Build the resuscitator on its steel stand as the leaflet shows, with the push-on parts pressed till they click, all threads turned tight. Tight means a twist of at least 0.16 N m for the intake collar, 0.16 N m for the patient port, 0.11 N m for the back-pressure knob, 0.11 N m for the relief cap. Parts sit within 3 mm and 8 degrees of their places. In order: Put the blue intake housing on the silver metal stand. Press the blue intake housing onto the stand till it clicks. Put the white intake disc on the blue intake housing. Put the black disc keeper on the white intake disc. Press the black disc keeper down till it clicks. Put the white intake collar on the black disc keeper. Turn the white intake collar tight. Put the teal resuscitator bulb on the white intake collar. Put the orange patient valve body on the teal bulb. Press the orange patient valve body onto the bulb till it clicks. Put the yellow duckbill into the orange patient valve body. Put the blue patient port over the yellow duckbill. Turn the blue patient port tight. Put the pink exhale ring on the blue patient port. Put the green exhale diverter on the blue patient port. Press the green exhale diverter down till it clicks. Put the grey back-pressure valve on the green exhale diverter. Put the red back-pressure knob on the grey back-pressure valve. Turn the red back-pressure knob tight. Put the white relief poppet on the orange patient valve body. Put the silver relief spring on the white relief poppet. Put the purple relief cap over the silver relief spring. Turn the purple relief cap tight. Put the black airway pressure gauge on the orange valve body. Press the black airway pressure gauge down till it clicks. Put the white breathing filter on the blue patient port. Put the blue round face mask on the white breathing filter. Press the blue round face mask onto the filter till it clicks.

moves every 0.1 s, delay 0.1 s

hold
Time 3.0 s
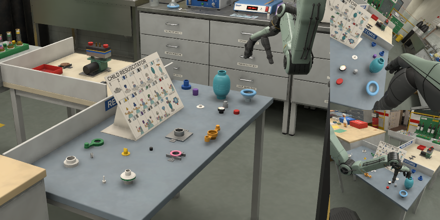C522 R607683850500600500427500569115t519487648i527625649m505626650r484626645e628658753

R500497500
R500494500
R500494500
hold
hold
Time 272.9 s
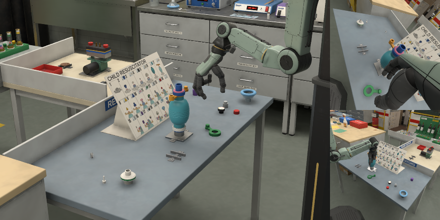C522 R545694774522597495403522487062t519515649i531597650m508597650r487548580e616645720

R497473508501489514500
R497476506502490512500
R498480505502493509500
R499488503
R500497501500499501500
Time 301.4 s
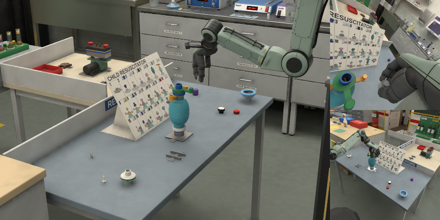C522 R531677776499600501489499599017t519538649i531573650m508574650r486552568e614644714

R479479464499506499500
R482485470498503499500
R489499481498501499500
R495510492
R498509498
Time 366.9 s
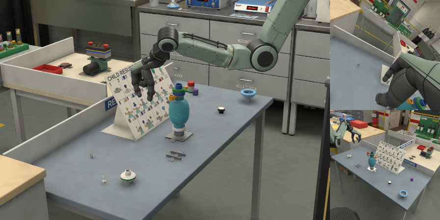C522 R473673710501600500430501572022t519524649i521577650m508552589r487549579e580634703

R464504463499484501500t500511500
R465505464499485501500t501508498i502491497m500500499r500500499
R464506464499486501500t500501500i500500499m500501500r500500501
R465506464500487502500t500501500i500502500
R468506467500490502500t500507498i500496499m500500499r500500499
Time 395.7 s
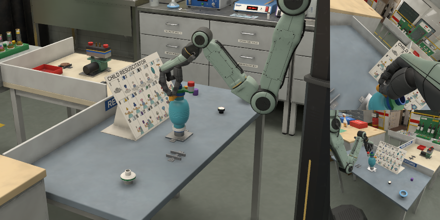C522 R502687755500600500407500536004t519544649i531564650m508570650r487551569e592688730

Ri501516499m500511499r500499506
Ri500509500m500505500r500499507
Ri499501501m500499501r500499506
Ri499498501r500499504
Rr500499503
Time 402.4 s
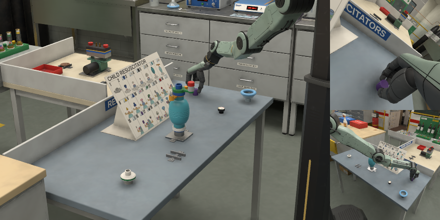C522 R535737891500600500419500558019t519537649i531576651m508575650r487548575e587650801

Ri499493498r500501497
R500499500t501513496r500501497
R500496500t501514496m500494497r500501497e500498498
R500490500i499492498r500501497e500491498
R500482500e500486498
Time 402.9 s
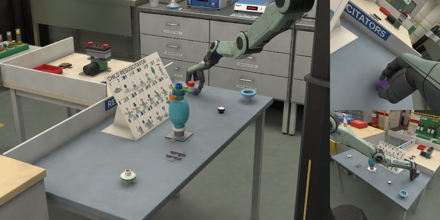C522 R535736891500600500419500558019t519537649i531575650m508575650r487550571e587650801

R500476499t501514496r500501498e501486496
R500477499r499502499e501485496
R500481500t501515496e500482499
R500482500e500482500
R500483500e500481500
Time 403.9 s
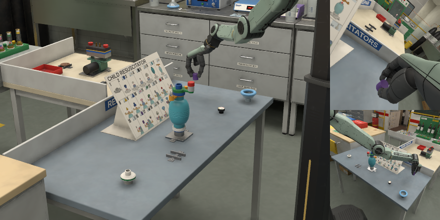C522 R535715891500600500419500558019t519537649i531575650m508575650r486552568e588632799

R500483500e500481500
R500485500e499479501
R500490500e499479503
Re499489502
hold
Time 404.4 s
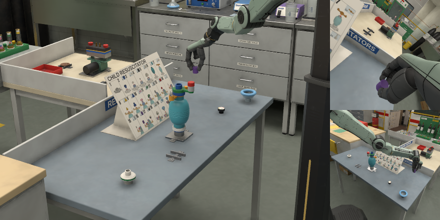C522 R535706891500600500419500558018t519537648i531575650m508575650r486552568e587621801

hold
hold
hold
R497496496
R493492491
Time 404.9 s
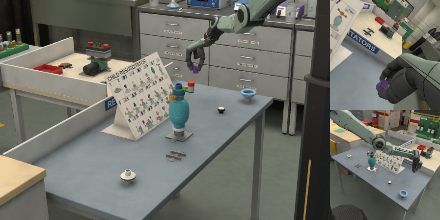C522 R535706891500600500419500558018t519537648i531575650m508575650r486552568e587620801

R489489483500498500500
R485487476500497500500
R482486470500495500500
R480485465500493500500
R479484459500492500500
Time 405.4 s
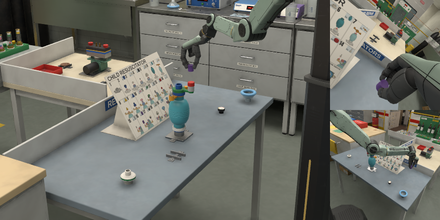C522 R526699877500600501415500552018t519537648i531575650m508575650r486552568e587635786

R480484455499490500500
R480485454499489500500
R481485454499488500500
R482486453499488500500
R483486453499487500500
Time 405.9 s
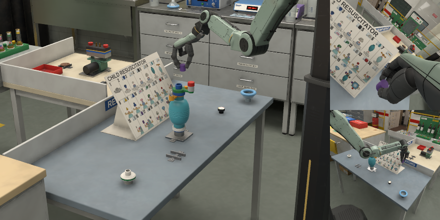C522 R516691854500600501407500536018t519537648i531575650m508575650r486552568e587643773

R484486452499486500500
R485486451499486500500
R486487451499486500500
R487487451499486500500
R488488451498486500500
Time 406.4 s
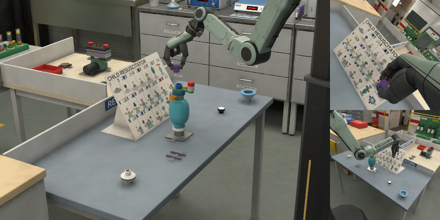C522 R508683827500600501401500512018t519537648i531575650m508575650r486552568e587649762

R489488450498486500500
R490488450499486500500
R490488450499486500500
R491489449499487500500
R493490449499488500500
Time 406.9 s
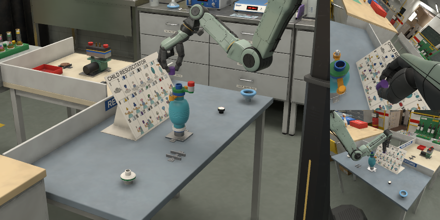C522 R503677800500600501401500486018t519537648i531575650m508575650r486552568e587652752

R495492449499488500500
R496492449499489500500
R497494449499490500500
R499496449499491500500
R501501452499492500500
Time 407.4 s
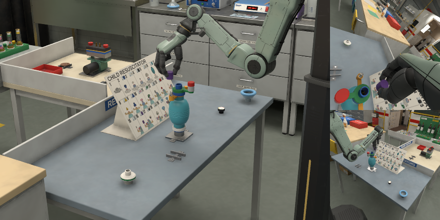C522 R501672772500600501406500466018t519537648i531575650m508575650r486552568e588655742

R503507460499494500500
R503512472
R502516486499499500500
R501515496499499500500
R500508500
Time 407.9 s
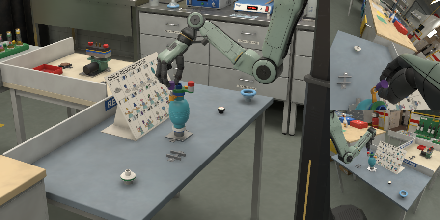C522 R502678756500600501409500459018t519537648i531575650m508575650r486552568e594658734

hold
hold
hold
R501503500
R501506501
R500507501
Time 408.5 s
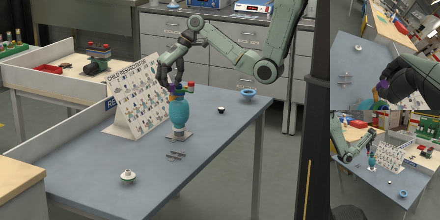C522 R502680756500600500409500459018t519537648i531575650m508575650r486552568e595658734

R500506500
R500506499
R500506500
R500505500
R500504500
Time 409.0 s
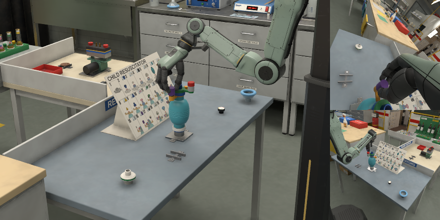C522 R502683756500600500409500459018t519537648i531575650m508575650r486552568e597658733

R500503500
R500503500
R500503500
R500503500
R500502500
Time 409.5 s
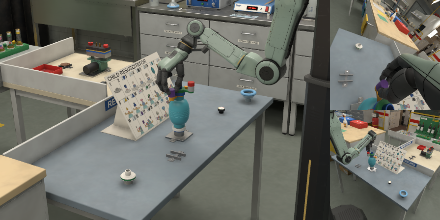C522 R502685756500600500409500459018t519537648i531575650m508575650r486552568e597658733

hold
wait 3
Rt503519495i498489497
R500500500t503520494i498488496m499492497
R500500500500503500500t503521494
R500500500500516500500m499491497
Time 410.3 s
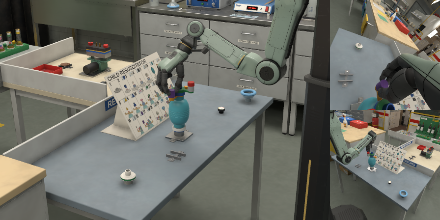C522 R502686756500600500408500460018t520537649i532575650m508574650r486552568e598658732

R500501499500530500500
R501500499500534500500
R501500499500534500500
R499501500501533500500
R499500500501532500500t502519494m500492497
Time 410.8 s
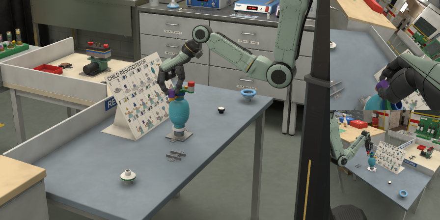C522 R502686756500600499401500514018t520537649i532574650m507574650r486552568e606660727

R500500499500531500500
R500501499500531500500
R499501500501532500500t502518495i497490497
R499500500500533500500
R499501500500534500500
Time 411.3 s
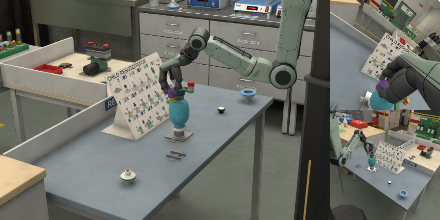C522 R502686756500600500427500569018t520537649i531574650m507574650r486552568e607660725

R499501500500536499500
R499501500500539499500m500493498
R499501500500534499500t501511497i499494498m500496498
R500500500500519499500t500502500i500499500m500499500
R500500500t500499500i500501500m500501500
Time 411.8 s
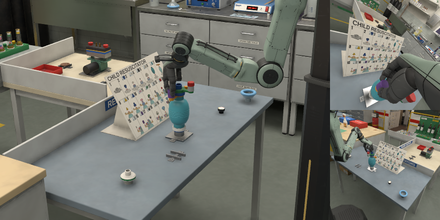C522 R502686755499600500483499599019t519537649i531575650m507575650r486552568e593658724

hold
Rt501500500i500501500m500501500
Rt500499500i500501500m500501500
Rt500496500i500504500m500504500
Rt500494499i499507499m500508499r500498505
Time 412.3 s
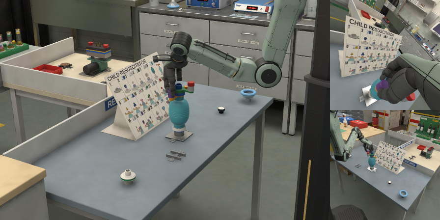C522 R502686755500600500484500599023t519534649i531577650m507576650r486552568e592658724

Rm501507499r500499506
Rt500498500i500503500m501503500r500499506
Rr501499506
Ri500499500r501498505
Ri500499500r501498505
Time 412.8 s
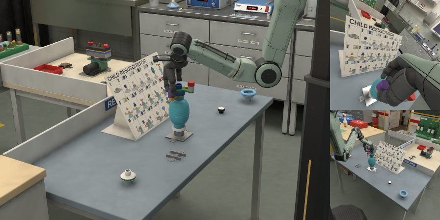C522 R502686755500600500484500599034t519530649i531583650m508583650r487550577e592658724

hold
hold
R500500500500483500500
R501499500500465500500
R503498501500461500500
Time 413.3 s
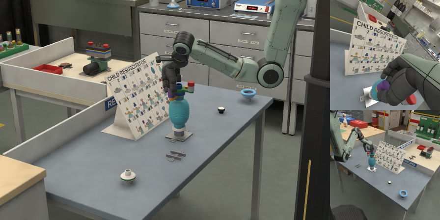C522 R501686755501600500467500594033t519530649i531582650m508582650r487548580e594658724

R502498501500463501500
R501499501500465501500
R500499500500466501500
R500499500500467501500
R501499501500468500500
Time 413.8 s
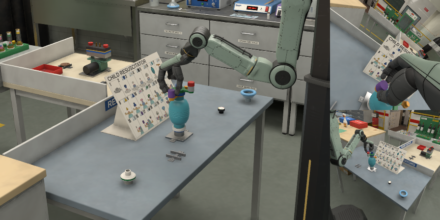C522 R502685755500600500415500552033t519530649i531582650m508582650r487548580e607660725

R501500501500468500500
R500501501499468500500
R500501501499468500500
R500501501500466500500
R500501501500465500500t500502500i500498500m500498500
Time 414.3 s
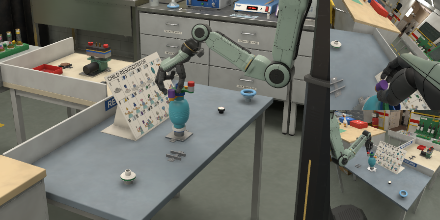C522 R502685756500600500400500492033t519530649i531582650m508582650r487548580e605659727

R500501501499463500500t501506499m500497499
R500501501499462500500t500502500m500498500
R500501501500473500500
hold
R501500500
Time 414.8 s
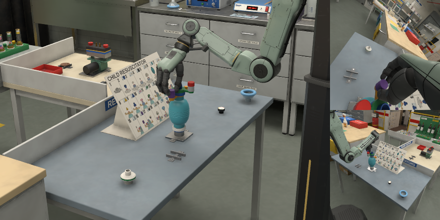C522 R502686756499600500421499438029t519532649i531580650m508580650r487548580e593657736

R501499500500500499500t500501500i500499500m500498500
Rt500505500i500495500m500495500
Ri500495500m500494500
Rt500505500i500495500m500495500
Rt500503499i500499499m500498499
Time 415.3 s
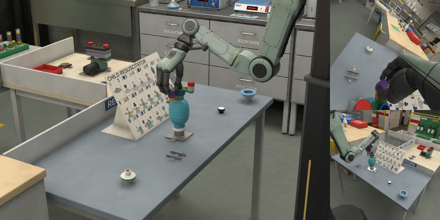C522 R502686756500600500422500438022t520535649i531577650m508576650r487548580e592657737

Rt501511497i499496499m500496498r500500498
Rt502518494i499492497m499492496r500500496
Rt502520494i499490497m499490496
R500500500500501500500t502520494i499489497r500500496
R500500500500514500500m500490496r500500497
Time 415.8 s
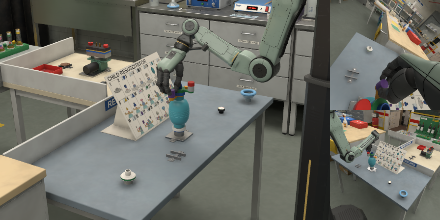C522 R502686756500600500421500438019t520537648i531576650m508576650r487548576e592657737

R500500499500531500500i498490497r500500497
R501500499500538500500r500500497
R501500499500537500500
R500500499500535500500r500501497
R500500499501533501500
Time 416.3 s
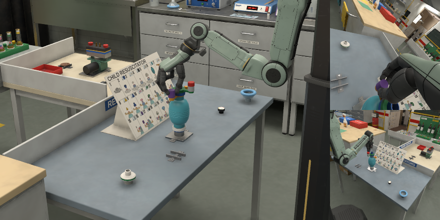C522 R502686756501600499400501492019t519537648i531576650m508575650r487549571e602659729

R500500499501532501500
R500500499501531500500r499501498
R499500499500531500500
R499500499500532500500
R499500499500533500500r500502499
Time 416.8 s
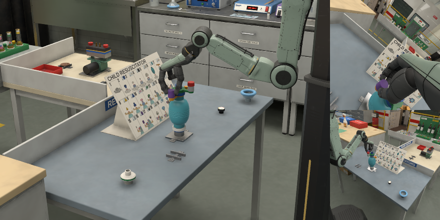C522 R502686756500600500414500551019t519537648i531576650m508575650r486550568e608660725

R499500499500533500500
R499500499500534500500
R499500500500537499500
R499501500500539499500
R499500499500531499500
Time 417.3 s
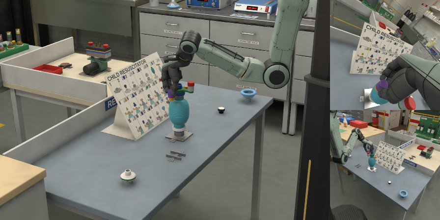C522 R502686756499600500464500593019t519537648i531575650m508575650r486552567e600659725

R499500499500515499500
hold
hold
hold
Rt503519494
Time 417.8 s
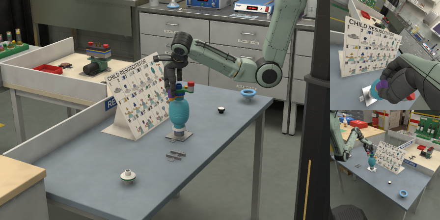C522 R502686755499600500484500599019t519537648i531575650m508575650r486552567e592658724

Rt501509498i499496499m500496499
Rt500499500i500501500m500500501
Rm500501500
Ri500501500
Rt500500499i500501500m500501499
Rt500499500i500502500m500502500
Rt500497500i500503500m500503500
Rt500499500i500501500m500501500
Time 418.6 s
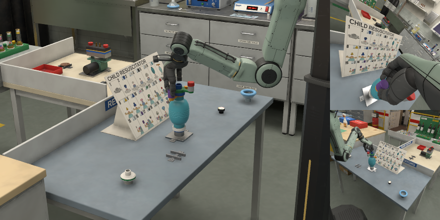C522 R502686755500600500484500599025t519534648i531578650m508578650r486552567e592658724

R500500501500489500500t500497500i500503500m500504500r500499502
R500499501500472500500m500503500r500498506
R502499501500463500500
R503498500500463500500t501499500r500499506
R502498500500465501500t501499500r500499506
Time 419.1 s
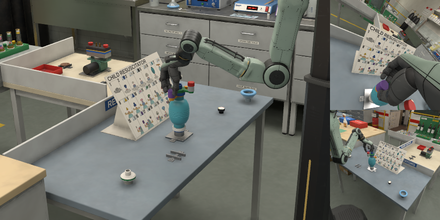C522 R502686756501600500445500584032t519531648i531582650m509582650r486550573e600659725

R500499500500466501500r500499505
R500499501500467501500r500499504
R501499501500467500500
R501500501500468500500
R500501501499468501500
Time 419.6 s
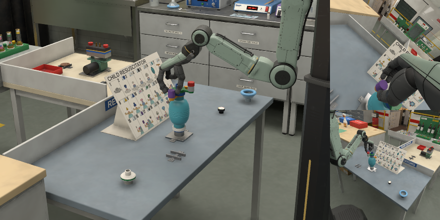C522 R502685756501600500406500534032t519530648i531582650m509582650r486549579e608660725

R500501501499468501500
R500501501500467500500
R500502501500466500500m500499500
R500501501500464500500
R500501501500461499500t500506499i499497499m499497499r500500499
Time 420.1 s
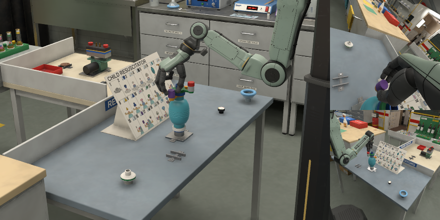C522 R502686756499600500404499471032t519530648i531582650m509582650r486549579e602659729

R499501501500467499500t500502500i500498500m500499500r500500501
R499500501499483499500t500506499i500497499m500497499r500500499
Rt500498501i500501501m500500501r500500501
R501500500500500500500t500503500i500499500m500498500r500500499
Rt501508498i499496499m500496498r500500497
